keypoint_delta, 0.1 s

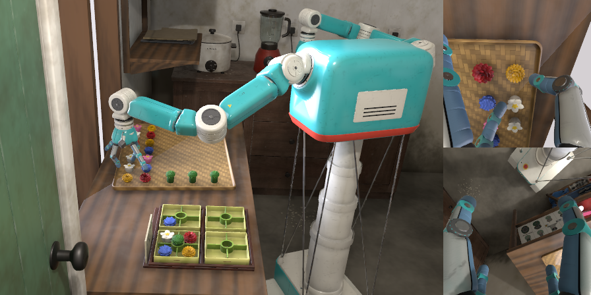R 363 512 1851, 0 100 0, -94 0 -33, 126, tips 0 -73 123, 72 0 123, 0 72 123, -72 0 123. L -283 712 1359, -1 100 2, -63 1 -78, 46, tips 0 30 124, 96 0 108, 0 -30 124, -96 0 109. Base. Camera 792, 2 43 90, 100 -5 0

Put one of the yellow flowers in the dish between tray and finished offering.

R500500500 L501518501495499498505499501t500500500i500500500m500500500r500500500
